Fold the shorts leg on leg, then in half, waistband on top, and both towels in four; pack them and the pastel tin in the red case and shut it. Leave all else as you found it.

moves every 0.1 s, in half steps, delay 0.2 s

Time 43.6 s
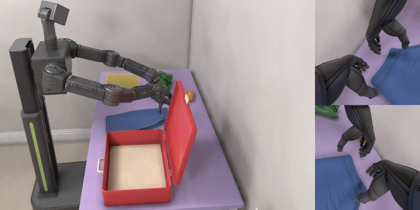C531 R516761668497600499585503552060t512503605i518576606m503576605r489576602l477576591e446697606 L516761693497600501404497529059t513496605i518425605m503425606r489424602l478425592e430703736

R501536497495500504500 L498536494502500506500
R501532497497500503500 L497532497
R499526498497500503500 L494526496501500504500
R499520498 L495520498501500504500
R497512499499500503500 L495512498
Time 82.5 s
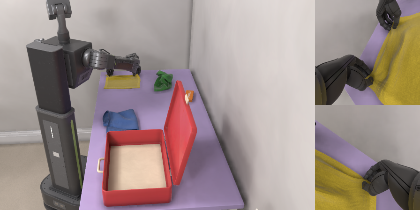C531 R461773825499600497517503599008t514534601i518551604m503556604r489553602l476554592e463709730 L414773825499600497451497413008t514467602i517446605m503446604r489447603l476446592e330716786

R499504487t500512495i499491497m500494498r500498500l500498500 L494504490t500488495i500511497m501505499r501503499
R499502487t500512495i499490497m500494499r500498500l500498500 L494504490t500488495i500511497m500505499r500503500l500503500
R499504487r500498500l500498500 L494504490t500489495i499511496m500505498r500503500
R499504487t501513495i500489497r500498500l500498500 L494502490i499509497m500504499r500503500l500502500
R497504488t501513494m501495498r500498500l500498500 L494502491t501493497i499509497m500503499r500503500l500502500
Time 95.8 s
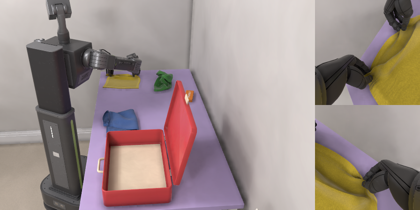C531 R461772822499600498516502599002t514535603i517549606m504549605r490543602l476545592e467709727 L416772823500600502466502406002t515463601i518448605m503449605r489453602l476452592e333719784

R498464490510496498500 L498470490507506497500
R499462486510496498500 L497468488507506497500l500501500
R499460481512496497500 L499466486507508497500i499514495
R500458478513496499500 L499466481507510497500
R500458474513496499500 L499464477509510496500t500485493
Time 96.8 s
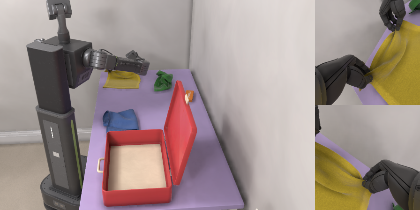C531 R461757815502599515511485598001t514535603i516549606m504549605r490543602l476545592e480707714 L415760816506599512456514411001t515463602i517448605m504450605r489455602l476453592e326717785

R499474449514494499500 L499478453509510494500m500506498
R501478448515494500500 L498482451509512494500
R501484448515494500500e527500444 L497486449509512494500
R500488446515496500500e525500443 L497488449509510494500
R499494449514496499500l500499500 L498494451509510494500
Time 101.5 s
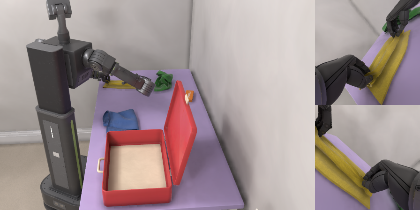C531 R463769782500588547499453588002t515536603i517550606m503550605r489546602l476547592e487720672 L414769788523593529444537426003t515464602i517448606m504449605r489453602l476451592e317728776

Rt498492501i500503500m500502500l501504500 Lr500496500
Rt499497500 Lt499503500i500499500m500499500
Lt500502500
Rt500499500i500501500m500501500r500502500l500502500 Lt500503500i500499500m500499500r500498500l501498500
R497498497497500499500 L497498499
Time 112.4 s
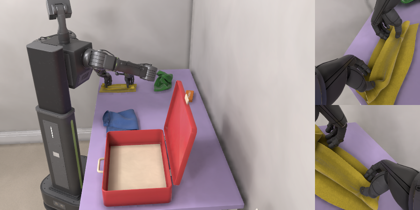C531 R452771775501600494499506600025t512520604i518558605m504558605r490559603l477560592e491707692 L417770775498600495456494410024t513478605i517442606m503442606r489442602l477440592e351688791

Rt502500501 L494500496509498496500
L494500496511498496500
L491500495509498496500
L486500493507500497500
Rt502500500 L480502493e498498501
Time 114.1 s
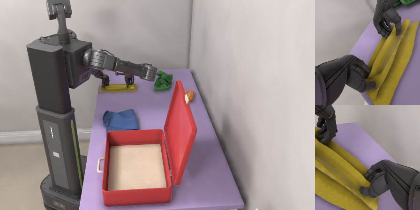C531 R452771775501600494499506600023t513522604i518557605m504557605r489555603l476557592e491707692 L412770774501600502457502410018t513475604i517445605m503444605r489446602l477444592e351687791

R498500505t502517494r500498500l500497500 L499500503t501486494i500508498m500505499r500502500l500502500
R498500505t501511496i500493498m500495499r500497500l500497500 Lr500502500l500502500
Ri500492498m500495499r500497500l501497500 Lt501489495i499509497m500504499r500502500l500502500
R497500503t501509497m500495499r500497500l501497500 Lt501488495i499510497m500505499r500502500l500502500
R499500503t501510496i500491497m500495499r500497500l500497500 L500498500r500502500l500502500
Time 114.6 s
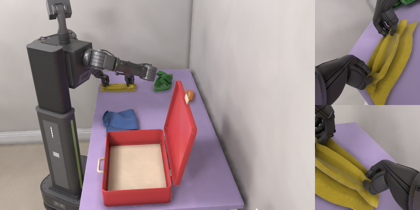C531 R452771776501600494499506600001t514537600i518550604m503551604r490550603l477552592e491707693 L412770774501600502457502410003t514464601i518449604m503448604r489449602l477448592e351687791

Rt501511495i500491497m500494498r500497500l500497500 Lt501487495r500502500l500502500
Li500511497m501505499r500502500
Ri499491497 Lt501486494r500502500l500502500
Rt501512495m501494498r500499499l500499500 L497500499i500512496m500506498r500502500
Ri499490497 Lt501485494m500506498r500502500l500502500
Rm500493498r500498500l500499500 Lt501484493i499512496m500506498
Rt501513494i500489496l500498500 Lr500502500
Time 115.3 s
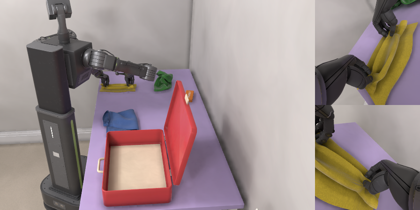C531 R452771777501600495499505600000t514537601i517549604m504550605r490546602l477548592e490707693 L413770774501600502457502410002t514464602i518449605m503449605r489453603l477452592e351686791

Rm500492497r500498500 Li499513495m500507497l500501500
Rt502514494i499489496
hold
Rr500499500 Lt501484492
Rl500499500
hold
Ri500488496
Rt502515494 Li499513495
R499496496503500501500t502515493m501492497r500499500 L499496498502502499500
R499492496506500500500i499488495l500499500 L499492496
R498486494509500501500t501516493i499487495m501491497r500498500 L498486494504504499500
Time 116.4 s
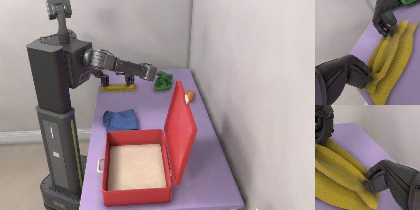C531 R452771777501600495499505600000t514537602i518548605m503550606r489544602l477545592e491707693 L413770774501600502457502410002t514464602i517449605m503449605r489454603l476453592e351686791

R497482493511500500500 L497482493505506496500
R498478490513500499500m500491496 L497478493507506495500l500501500
R497476488513500501500t501517492m500490496l500499500 L499476492509508494500
R497474488515500500500r500499500 L498474490509508494500
R497472488515500500500 L498474490509508494500e504480500
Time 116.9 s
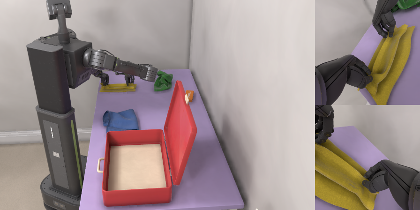C531 R452767776500600502499498600000t514537602i519548606m503550606r489542602l476544592e492707689 L413766773503600506454507412002t514464602i517450605m503449605r489455603l476454592e351685792

R498474490515500500500i498486494 L498476490507508497500e510476498
R498476490513500501500 L497478493507506497500e512474497
R499480492511500500500 L499480492506506498500e510474498
R500484494509500501500 L498484494e512476497
L499490496504504499500
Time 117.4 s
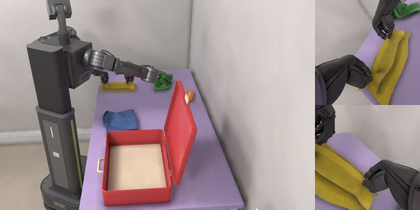C531 R452762774500599512499488599000t514537602i518548606m503549607r489541602l476543592e493706684 L413762772506599511449512415001t514464602i517449605m503449605r489455603l476454592e352680792

L497494497502502499500
hold
R497498499 L497498499
hold
hold
R498494501 L498494501499502498500
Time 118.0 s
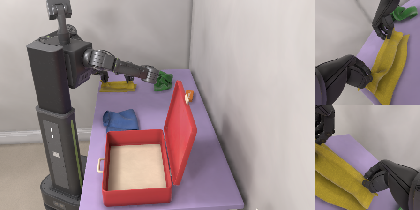C531 R452761774499599514499486599000t514537602i518548606m503549607r489541602l476543592e493706682 L413761771507599512448514416001t514464602i517449605m503449605r489455603l476454592e353678791

R497488503502500499500 L499490503501504497500
R498482505 L498484505501508497500
R497478508504502499500 L498482505502510499500
R497474510504502499500 L497478508502510499500
R496472512504500500500 L497476510501512497500
R497470514506500500500e502488510 L497474514501514497500
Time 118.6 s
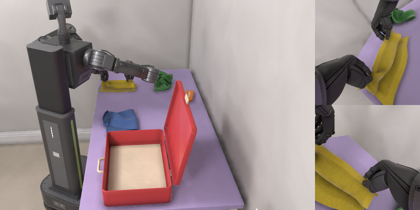C531 R452758775500599516500484599000t514537602i518548606m503549607r489541602l476543592e494705683 L413758772508599512444515418001t514464602i517449605m503449605r489455603l476454592e351676792

R498468516506500500500 L496472517501514497500
R497468519506500500500 L495468521503516497500
R497466520506500500500 L496468523503516497500e465462505
R497464525508500499500 L495464530505514496500e463460504
R497462529511500500500 L494462535506510493500e462464502
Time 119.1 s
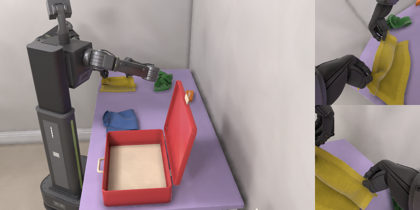C531 R452752779500598520499480598000t514537602i518548606m503550607r489541602l476543592e494703685 L413752776511599513436517425001t514464602i517449605m503450605r489455603l476454592e345670793

R497462536514500499500 L494462539508504493500
R497466536515500500500 L494466539510502492500
R498474527517500500500 L494476528509504490500
R499484513517500500500 L494488513511506489500
R501494497519498499500 L495498498512510487500
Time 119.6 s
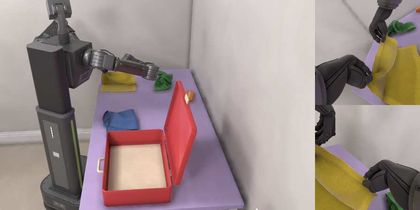C531 R452745786500596528499472596000t514537602i518548606m503550607r489541602l476543592e494703688 L412745784517597517434524429001t514464602i517449605m503450605r489455603l476454592e338664794

R500502485520498501500 L495504487512512487500t501484493e480532508
R503508475520498501500 L496506480512512487500e481544507
R500510468520498501500 L497508477512512487500r500501499e481548507
R501512463520496501500 L499510475512512487500i500514495m501507497e483550507
R500514461520496501500 L498510473512512487500e486554503
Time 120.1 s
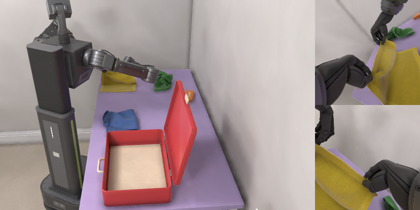C531 R452745784499591541498459591000t514537602i518548606m503550607r489541602l476543592e494706681 L412746782526594523431535436001t514463602i517449605m503449605r489455602l476454592e334670795

R501514463517498500500 L497512471512512487500m501508497
R499516466517498500500e495512470 L495512472512510487500e486554501
R498516468515498500500e493514460 L496514474510508487500t500484492r500501500e487556499
R499518470515498500500 L498514473510506487500l500501500e488558498
R499518470513500501500 L497516471508504488500e493560494
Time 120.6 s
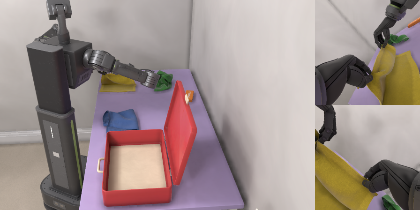C531 R453748777499586552497448586000t514538602i518548606m503550607r489541602l476543592e493709671 L412748777536589528430546445001t515463602i518449606m503450606r489456602l476454592e331681795

R500518472513500499500 L496520469508502488500i499515494e495562493
R500518474511500500500 L498520468508502488500e485576489
R499516477511500500500 L498520473507500491500e472586483
R499514481509500501500 L497518477507500491500e467582481
R498512484508500499500 L496516480e470570479
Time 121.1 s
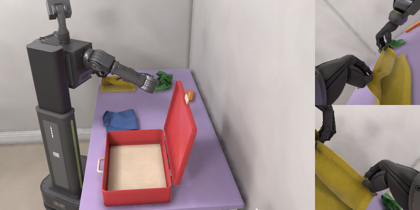C531 R453752772498581559497441581000t514538602i518548606m503549607r489541602l476543592e491713664 L412752771544584533433554449001t515463602i518449606m503449606r489457602l476455592e329695794

R497508488 L497510486504500494500e481544486
Le490524491
hold
hold
hold
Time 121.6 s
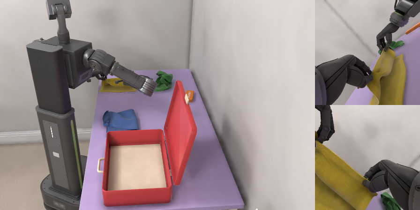C531 R453753770498579562497438579000t514538602i518548606m503549607r489541602l476543592e489714661 L412754769546582535435558450001t515463602i518449606m503449606r489457602l476455592e325704791

R499504492 L497504493e497510497
R499508486501500502500 L497508488e494522491
R499514477 L498516479e492538484
R500520472 L497520475e487546479
R501528470 L496528474e486552475
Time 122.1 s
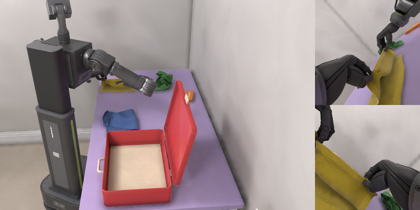C531 R453755768498579562497438579000t514538602i518548606m503549607r489541602l476543592e489714659 L412755768546582535435558450001t515463602i518449606m503449606r489457602l476455592e324707790

R501534470500498500500 L497532475500500500500e483556472
R502538471 L497536477e479556469
R501540476 L497538482e478554466
R501540480 L496538484e479546469
R500540483 L495536487e483538472
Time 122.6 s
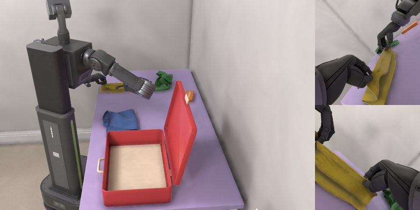C531 R453761763497579562497438579000t514538602i518548606m503549607r489541602l476543592e487716654 L412762763546582535435558450001t515463602i518449606m503449606r489457602l476455592e321718784

R499534487 L494532491e485530478
R501528491 L496526495e486524480
R500518496 L497516497e490516487
Le495508493
hold
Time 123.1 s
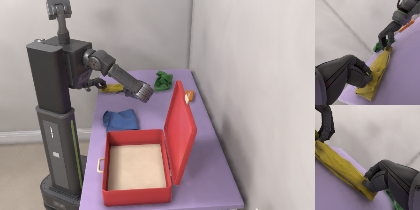C531 R454768761497579562496438579000t514538602i518548606m503549607r489541602l476543592e484719652 L411768762546582535435558450001t515463602i519449606m503449606r489457602l476455592e318724780

hold
L497500499
hold
R498494501 L497496499
R498486505498500501500 L499488503501500502500e493500498
R499476509496502500500 L500478506499500503500e486500497
R499468513 L500468511e478502494
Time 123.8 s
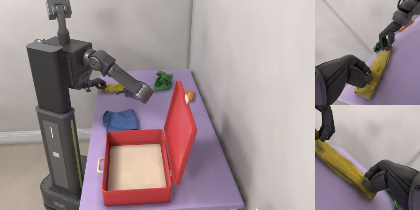C531 R454768761497579562497438579000t514538602i518548606m503549607r489541602l476543592e484719652 L411768762546582535435557450001t515463602i519449606m503449606r489457602l476455592e318724779

R498460518493500498500 L500462515497498503500e480498497
R498456522493500498500 L499458520497498503500
R498454527493500498500 L499456524498498505500
R498454533491500499500 L499454530496498506500
R497452540489500500500 L499454535495496509500
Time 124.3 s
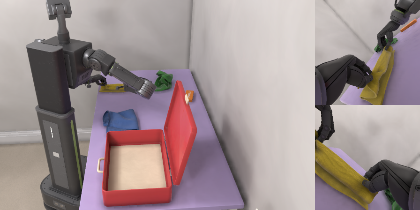C531 R454761765498581558497442581000t514538602i518548606m503549607r489541602l476543592e489715657 L411761765543584534434555448001t515463602i519449606m503449606r489457602l476455592e314723780

R497452546485502500500 L502454542491492510500
R495452553483502500500 L500456549490490513500
R496454560480502499500 L501456556488488513500e507452529
R495460564480500499500 L499462558489488515500
R496468566480502499500 L500468560486488514500
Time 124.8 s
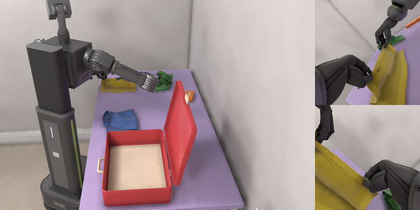C531 R453752774498587550498450587000t514537602i518548606m503549607r489541602l476543592e492710669 L411752774535589530433546442001t515463602i519449606m503449606r489457602l476455592e314716784

R494478567480502499500 L500480560486486514500
R493486565478502500500 L500488560488486513500
R494494561478502500500 L499496558489484511500
R495498558480502499500e490480579 L498500555489484511500
R495502553482502498500 L498504550490486508500
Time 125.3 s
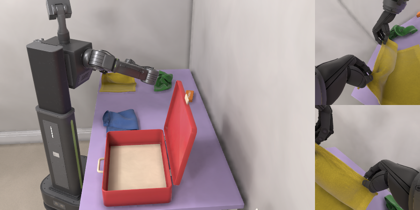C531 R453748787499593537499463593000t514537602i518548606m503549607r489541602l476543592e493707686 L411749786523594525435534432001t515463602i519450606m503450606r489457602l476455592e315709788

R496504549485502500500 L499506546490488508500
R497506542487500499500 L498508539492490507500
R496508534489500500500 L499508530494490507500
R497506525 L500506522e509490505
R499502513496502500500 Li498514495e506492504
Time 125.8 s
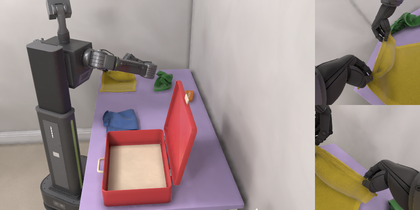C531 R452750797500597526499474597000t514537602i518548606m503549607r489541602l476543592e490704698 L411750795516597520439525425001t515463602i519450606m503450606r489457602l476455592e316707789

L500500504
Lt501483492
R499498498500500500500 Lm501508497
hold
Lt501482491i500514494
Lr500501500
R499500492503500501500 L497500493
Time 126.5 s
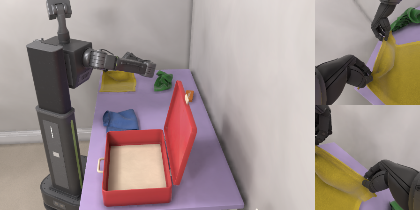C531 R452750799500597524500476597000t514537602i518548606m503549607r489541602l476543592e489704700 L411751797515597520441525423001t515464603i518451606m504450606r489457602l476455592e317706790

R499500487506500500500 L497500486501502497500
R499502481508498499500 L498500479505504496500
R499502475511498500500 L499500475506506493500
R499502470513498499500 L499502470508508493500m500508496
R499504466513498501500 L498504467508508493500
R500504461515498500500 L498504462510510492500
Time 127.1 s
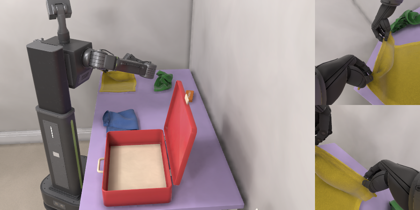C531 R452750796500596528499472596000t514537602i518548606m503549607r489541602l476543592e490706695 L411751794517596522439528425001t515464603i519451606m504450606r489457602l476455592e316707789

R501506459517498500500 L496506458509510490500
R499508455520498501500 L498508458511512489500
R501512452520498501500 L498510456512512487500
R502516450520498501500 L498514456512512487500e491522488
R501522448520498501500 L495516455512512487500
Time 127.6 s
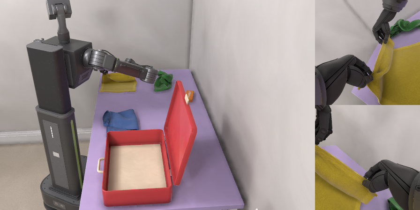C531 R453752789499592539498461592000t514537602i518548606m503549607r489541602l476543592e491710684 L411752787525593526436536432001t515464603i519450606m504450606r489457602l476455592e314712787

R500526446522498500500 L495522455512510487500
R502530445522498500500 L495524455512510487500
R501530448520498501500 L496526457512510487500
R500532451515498500500 L496528458511510489500
R499532455513498499500 L498530462509508490500
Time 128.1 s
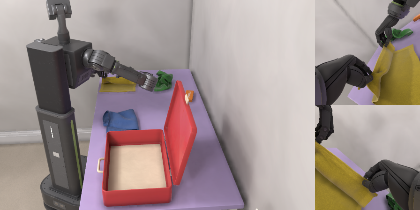C531 R453756779498585552497448585000t514537602i518548606m503549607r489541602l476543592e490716670 L411756778536588532436548440001t515463602i519450606m504450606r489457602l476455592e312717783

R502532461511500500500e482520455 L497530465506506493500
R501532465e483518462 L498530467504504494500
R500530468506500500500e482518464 L496530469505504496500
R500528472506500500500e479520468 L497530471503504497500
R499526477 L497526475503504497500
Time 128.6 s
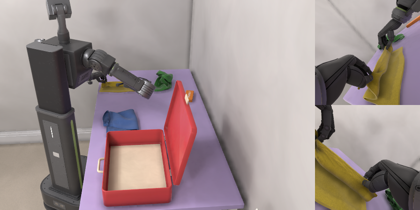C531 R453763771498581559497441581000t514538602i518548606m503549607r489541602l476543592e486720660 L411762771542584535436554446001t515463602i519450606m504450606r489457602l476455592e312723779

R499524481504500500500 L498524479e494524479
R500520483 L498520484501502497500e491526478
hold
hold
hold
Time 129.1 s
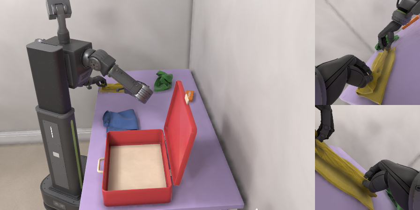C531 R453768767497579561497439579000t514538602i518548606m503549607r489541602l476543592e482723656 L411767767544583535436556448001t515463602i519450606m504450606r489457602l476455592e311728775

hold
Lt500483492
Rt500510495i499490496m500493496r500503500l500502500 Lt499489495i498510496m500505497r500497500l500498500
Rt499498500i499498499m500499498r500507500l500507500 Lt498502500i499503498m500500498r500492501l500494500
Rt498489502i499504499m500504498r500511500l500510500 Lt497511502i499498499m500497499r501493500l500491500
Rt498488503i499505500r500507499l500507500 Lt497512502i500497499r501492500
Rt498489502m501504500r500506500l500506500 Lt498511501i500497500m500497500r500495500l501495500
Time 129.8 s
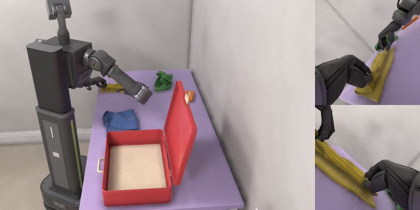C531 R453768766497579561497439579001t514536602i518549606m503549606r489546602l476547592e482724655 L411768766544583535436556448003t515465603i518449605m504449605r489452602l476451592e311728775

Rt500496500 Lt499505501
Rt500499500 Lt500501500
Rr500501500l501502500 Lr500499500l500498500
Rr500501500
R497498499496500500500t500499500i500502500m500502500r500502500l500502500 L497498499499500503500t500501500i500498500m500498500r500498500l500498500
R497496499493500498500 L497496497498500505500
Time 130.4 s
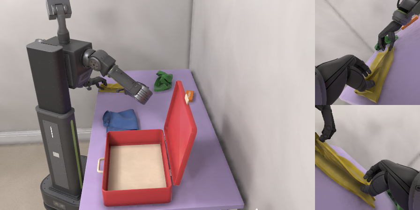C531 R454768766497579561497439579016t512525605i517554606m504554605r489554602l477556592e482724655 L411768766544583535436556448017t513476604i518446605m504446605r489446602l477444592e311728775

R499494498489500500500t500498500i500502500r500502500l500502500 L497496497496500506500t500503500i500497500m500497500r500497500l500497500
R499494496487500499500t500498500i500502500m500502500r500502500 L498496494494500507500
R500494494485500500500t500498500r500502500l500502500 L497494493493500509500t500504500i500497500m500497500r500497500l500497500
R499494492483500500500t500497500i500503500m500503500r500503500l500503500 L496494491491500510500r500497500l500497500
R500494489482500498500i500502500r500502500l500502500 L496494489492500512500t500503500i500497500m500497500r500497500l500497500
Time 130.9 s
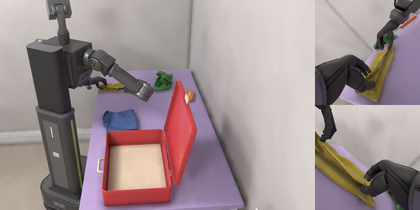C531 R453767766498583556497444583021t512523605i517557606m504557605r489557602l477559592e486719658 L410767766541585533433552447024t512479604i518442605m504442605r489442602l477440592e312727776

R499494487480500499500t500496500i500504500m500504500r500504500l500504500 L497496486492500512500t500503500i500497500m500497500r500497500l500497500
R499494486478500498500t500498500i500502500m500502500r500502500l500502500 L496496484490502513500t500503500i500497500r500497500l500497500
R499496481476500499500t500496500i500503500m500503500r500503500l500503500 L495496481490504513500t500503500i500497500m500497500r500497500l500497500
R499496477476500499500t500498500 L495496476489506515500t500503500r500497500l500497500
R501498470476500499500t501497500i500503500m500503500r500503500l500503500 L495498470489508515500i500498500m500498500
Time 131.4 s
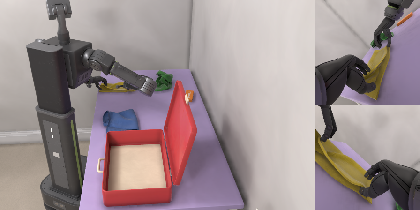C531 R454767763498590543496457590030t512518605i517561606m504561605r489561602l477563592e490713661 L410767763533590526429543444033t512483604i518438605m504438605r489437602l477435592e313727777

R501498463476498499500 L495498465488510518500t500503500i500498500m500498500r500498500l500498500
R501498459474498500500t500497500i500502500m500502500r500502500l500502500 L494498464488512518500
R500498457474500500500 L496496463488514518500t500502500i500498500m500498500r500498500l500498500e520488513
R501494459476502499500t500498500i500502500m500502500r500502500l500502500 L498494467489514515500e520486513
R502490461478502498500t500498500 L501492470491516514500t500502500i500498500m500498500r500498500l500498500e523484515
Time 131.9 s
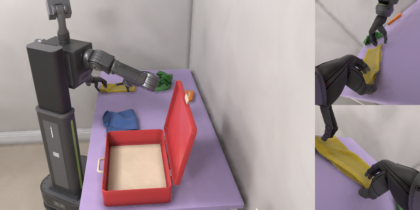C531 R454767756499596527496473596037t513515605i518564606m504564605r489564602l477566592e493706661 L409767756524596517421529446039t512487604i518435605m503435605r489434602l477432592e316725778

R506480465480502499500t500498500i500502500m500502500r500502500l500502500 L505484474493516514500
R508472467483502500500t500498500i500502500m500502500r500502500l500502500 L506478478494516511500
R512466471485504500500t500498500 L510472481496514510500i500499500m500499500
R513464473487504499500t500498500i500502500m500502500r500502500l500502499 L509470484495514509500t501501500r500499500l500499500
R513466478489504500500 L509470486497512508500
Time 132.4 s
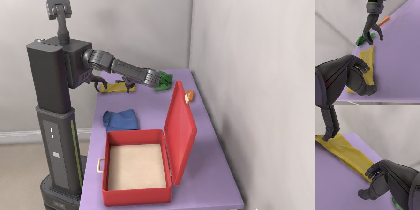C531 R456763748500599514498486599042t512512605i518567606m504567605r489567602l477569592e495699659 L410764751516598509413519454043t512488604i518433605m503433605r489432602l477431592e321722781

R510470481489502500500l500501500 L506474489496510506500
R506478489 L503482492
L500490496
hold
hold
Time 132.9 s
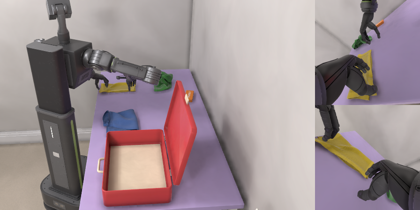C531 R458758745500600508499492600045t512511605i518568606m504568605r489568602l477570592e496694656 L411759749513599506410514459044t513489604i518432605m503432605r489432602l477430592e324720783

hold
R503492497500502500500 L507496506501502502500
R510484494500504500500 L516490513499504503500
R520476490498508501500 L527486519499508503500
R525472488497510499500 L536484525498510505500e527468519
R533466487496512500500 L541484529498512505500e531464520
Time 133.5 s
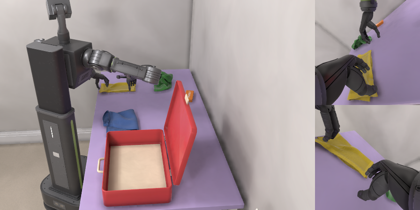C531 R459757744500600507500493600045t512511605i518568606m504568605r489568602l477570592e496693655 L413758750512599506409513460044t513489604i518432605m503432605r489432602l477430592e326718785

R537462485496512500500 L548482535498512507500
R544458485496514501500 L554482539498514507500
R548458485496516500500 L559484541497516508500
R552460486494518500500 L564486543497516508500
R558462488494518500500 L568490542497518510500l500501500
